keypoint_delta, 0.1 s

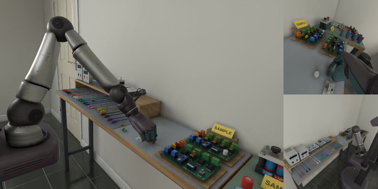R 60 359 654, 29 94 20, 66 -4 -75, 0, tips 15 37 124, 16 57 126, 7 44 68, -10 41 60, -21 40 55. Base. Camera 375, 1 24 97, 100 -6 0

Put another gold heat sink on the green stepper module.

R500500500t500506499i501493498m500500499r499501498l500500500 B500500500
